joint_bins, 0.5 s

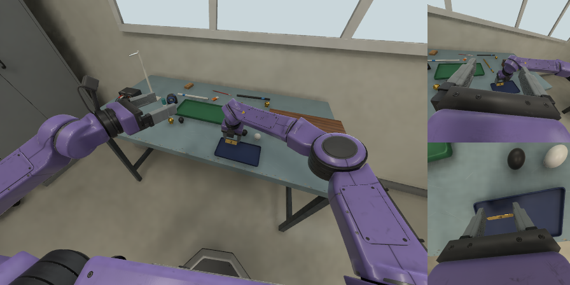R joints 99 4 69 57 70 85 40, 653 -21 53, 27 -6 -96, -21 -98 0, 59. L joints 146 100 57 142 69 31 20, 470 204 349, 81 -59 -7, -58 -81 5, 94. Torso joints 677. Base. Camera 129 10 573, 68 8 -73, 12 -99 0

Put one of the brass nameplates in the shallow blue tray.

110 111 130 80 148 146 86 141 128 128 128 128 128 128 128 255 128 128 128 128
